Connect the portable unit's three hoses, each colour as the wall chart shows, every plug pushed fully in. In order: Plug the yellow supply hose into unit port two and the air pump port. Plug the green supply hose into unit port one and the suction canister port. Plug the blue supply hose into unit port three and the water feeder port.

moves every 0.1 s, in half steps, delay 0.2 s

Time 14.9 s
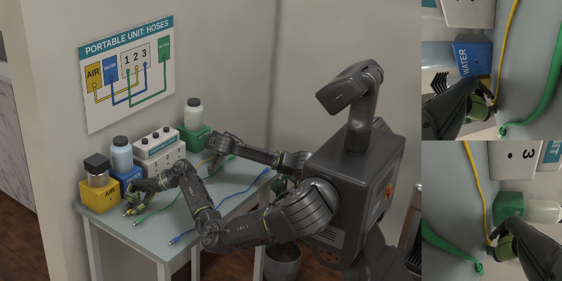C531 R514766685544565563420496560001t514536624i516559626m506544569r490540561l479540555e587746627 L439767591449565443576504435000t514464624i515441626m506456570r490460562l479461556e511742532

R502502496t502517494i503481493m500500497r500501498l500501498 L503502494t503483494i504521492m500500497l500500498
R505490493t504527489i505472487m500500497 L506490492t504473488i506529486m500500497r500499498l500499498
R506476486500498500500t504530487i506469485l500501498 L509476489499502499500t504470486i506532484m500500497r500499498
R505462479500488500500t504527488i505473487m500501498r499501499 L512464486499510499500t504473488i505529486l500499499
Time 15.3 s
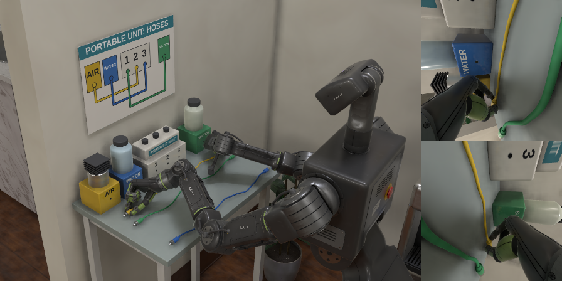C531 R514766685544565562420497560000t514536624i516558626m506544565r491541558l479540553e587746627 L439767590449565443576503435000t514464624i517441626m506456566r491460558l479460553e511742532

R503456470499478499500t503519493i503480492m500501498r499501498 L515458484499522499500t503481493i503521492m500499498r499499498l500499499
R496454460499466499500t503514495i502485494l500501499 L514456479499536499500t503486495i503516494m500499498l500499499
R488456448499456499500r500501499 L511456479499544499500t503484495i503518494r499499499e471508426
R479462441499452499500t503516495i503483494r500502499 L509464481499548499500t503481493i504521492r500498499l500499499e467500422
